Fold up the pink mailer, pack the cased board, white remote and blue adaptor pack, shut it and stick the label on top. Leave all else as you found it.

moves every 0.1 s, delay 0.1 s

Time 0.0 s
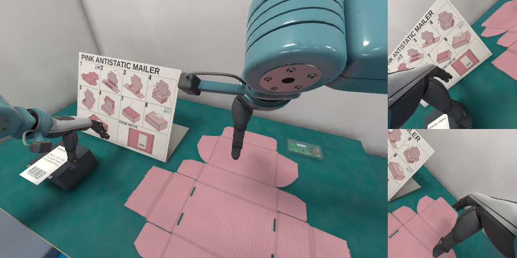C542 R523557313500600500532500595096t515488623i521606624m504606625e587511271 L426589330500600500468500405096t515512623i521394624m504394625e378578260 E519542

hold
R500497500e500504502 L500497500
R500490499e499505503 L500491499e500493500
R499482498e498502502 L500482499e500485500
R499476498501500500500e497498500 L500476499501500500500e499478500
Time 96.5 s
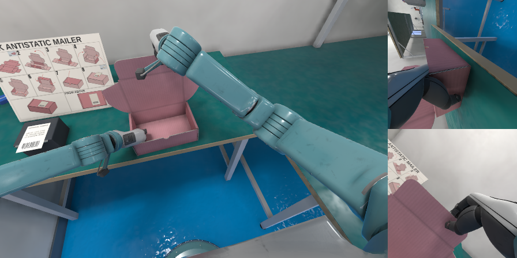C552 R474568374484583554471444578000t515540624i521554625m505554625e551577311 L443630347471568567407494465004t515466624i520447625m505447625e388568260 E486552

R505514482519500505500
R504518485519500506500e520525479
R503521488519500505500t502517493i499487495m500493496
R502524490518500505500
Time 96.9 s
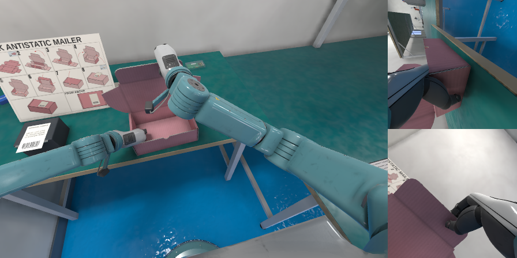C552 R477570367477562575478422558000t515542623i521556625m505555625e559589303 L443630347470568567407494465004t515466624i520447625m505446625e388569260 E486552

R502527492518500505500t502514494i499485494m500491495
R501529495518500505500t502512495m500489495
R500530499518500505500e505512484
R499529502518500505500e500506492
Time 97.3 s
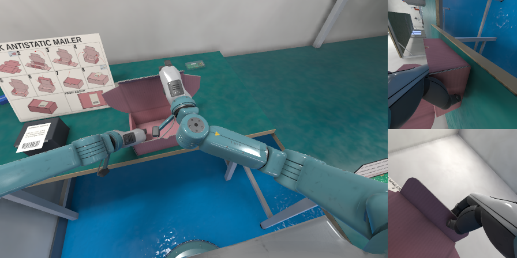C552 R478575363473537589485407534000t515544622i521557625m504557625e564597294 L443630348470568567407494465004t515466624i520447625m505446625e388569260 E486552

R498527505519500505500
R498526507519500505500t502515494m501492496
R497526509518500505500
R497525510517500505500
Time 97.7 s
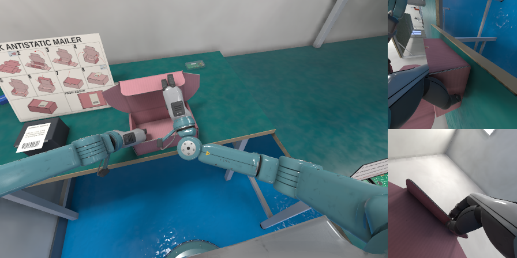C552 R478583363472508596493400506000t515541623i520555625m503554625e562598292 L443630347470568567407494465004t515466624i520447625m505446625e388568260 E486552

R497519508510500502500
hold
R499509503498500499500
hold
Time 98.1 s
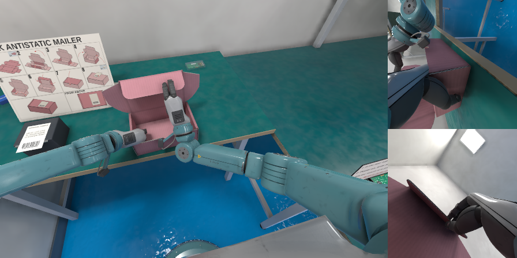C552 R477587365472489595498401488000t515541624i520556625m503556625e554597294 L443630347470568567407494465004t515466624i520447625m505446625e388569260 E486552

hold
R499507501t501508497i500493497m501495498 Lt501481493i501509496m499506497
R500506500t500499500i500499500m500499500 Lt501483494m499505498
R500504498i500501500m500501500 Li500508497
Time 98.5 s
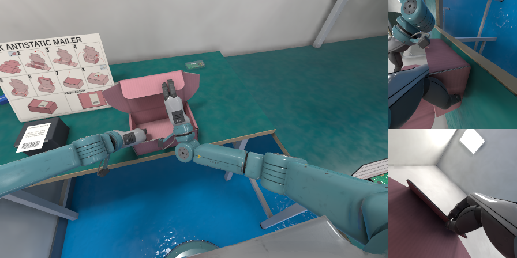C552 R477587365472489595498401488000t515541624i520556625m503556625e554597294 L443630347470568567407494465004t515466624i520447625m505446625e388568260 E486552

R500502498 L498506501t501487496i499506498m500503499
R499501499t500499500i500500499m500501499 L498501501t500496499i499502500m501501500
R498502500t500499500i500498499m500499499 L498496500t500501500i500499500m501500500
R500501495t500493500i500503499m500504499 L499492498t500501500m500499500
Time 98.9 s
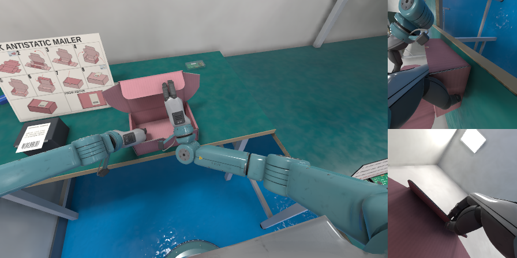C552 R477587364471491595497401489005t515540624i521560626m503559626e556597293 L443630347470568567407494465005t516466624i521446625m504446625e388568260 E486552

R503498485498500500500t500495500i500501499m500502499 L502487494t499499499i500501499m500501499
R509494470494500498500t500490500i500507499m501508499 L507482485t500500499i500500499m500500499
R516491461489501497500t500495501i500504500m501504500 L511478477t500503500i500497500m500497500
R531493476484502497500t500491501i500509500m501510500 L513470471t500509500i500486500m500487500
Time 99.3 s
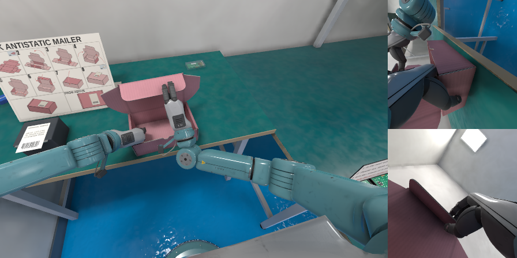C552 R479586357471495596497400493015t515534624i521564625m503563625e561600290 L444625344470567568407494465008t516469624i521445625m504445625e386567257 E486552

R543497500482502497500t500488500i501513499m501510500e545498488 L510465471500499499500t499505500i500492500m500493500
R545499514482503497500t500484500i501517499m500514500e543491495 L491464478499493496500t499507501i500490500m500490500
R541498516482503497500t500482500i500516500m500515500 L470466485498487493500t500509500i500490500m500490500
R536496515482504496500t500481500i500515501m500516500 L459468488498484491500t500514500i500486500m500485500
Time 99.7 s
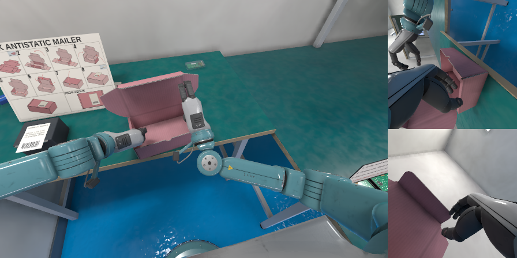C552 R494585354474519595492402518041t515521624i521578624m504576625e579600284 L446612333469567567408496461025t515475624i521435625m504436625e380563251 E486552

R534494515482505496500t500486500i500509501m500512500 L459470489497483490500t500515500i500485500m500484500
R532494516482506496500e520485508 L461472490497483490500t500509500
R531494515482506496500e518482512 L462474490498483490500t500503500
R530494514482506496500 L463476490498483490500
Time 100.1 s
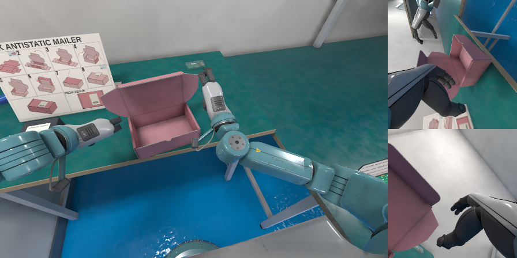C552 R509584360482544588489410543075t515503624i521592626m504592625e590595285 L429599328464574557420507441056t515490624i521419625m504418625e372555240 E486552

R529495514481506496500 L464477490498483490500
R530496514481506497500 L465477491498483490500
R531496513482506497500 L465479491498484490500
R532498511482506497500e514477511 L466480490498484490500
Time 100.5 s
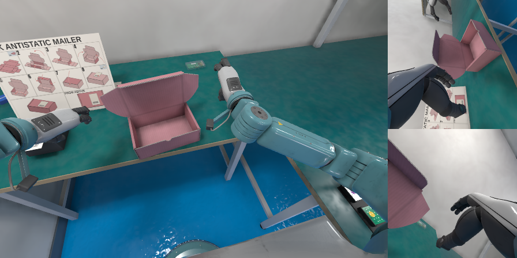C552 R522582365492567574489426566076t515501624i521592626m504592625e596587290 L414589323463581546438516423058t515490624i521417625m504417625e368549228 E486552

R534499510481506497500 L467482490498483490500
R537501510481506498500 L467482491498483490500
R541503509481506499500 L467483491499483490500
R545507506482506500500 L468484491499483490500
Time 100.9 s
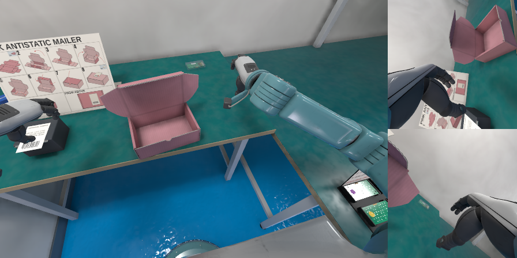C552 R537582369500584554492446584076t515501624i521592626m504592625e603577293 L400581318466587535461521410058t515490624i521417625m504417625e367543219 E486552

R549509503482505500500 L469485491499484490500
R552513501484503501500e530473484 L469485491499484490500
R553516499486502502500e531471479 L469486490499483490500
R552519496487502503500e530469476 L470486490500483490500
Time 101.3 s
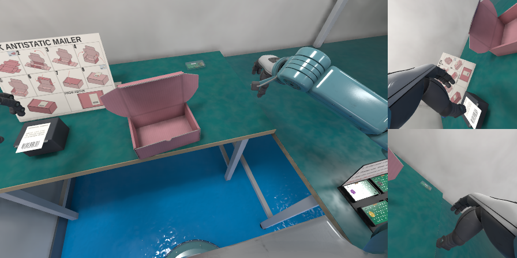C552 R557586370503595532498468595076t515501624i521592626m504592625e613568289 L387575314473592526486524404058t515490624i521417625m504417625e367539212 E486552

R548518494489501503500e526470476 L470487491500484490500
R531512496 L469488491500484489500
L470488490500484489500
L470489490500483490500
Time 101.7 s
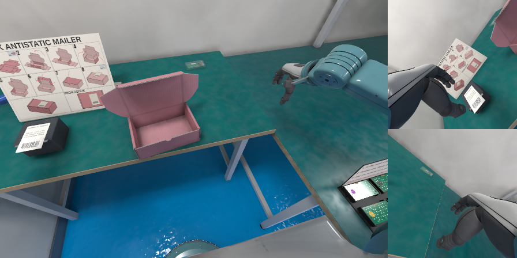C552 R575593368500598518501482598076t515501624i521592626m504592625e624556280 L374569310482596521513523404058t515490624i521417625m504417625e367537206 E486552

L470489490500483490500
L471489490500484490500
L471490490500484490500
L471490490501483490500
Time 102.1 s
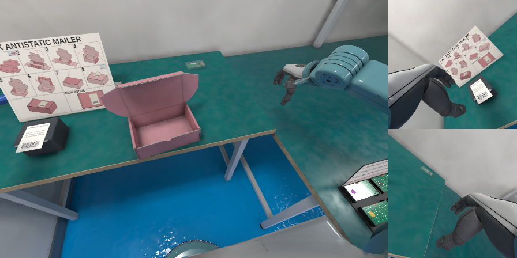C552 R576593368500598518501482598076t515501624i521592626m504592625e624556280 L362565305492598518539519410058t515490624i521417625m504417625e368536203 E486552

R500500500 L471490490501483489500
L471490490501484490500
L471490490500484490500
L471491489500483490500
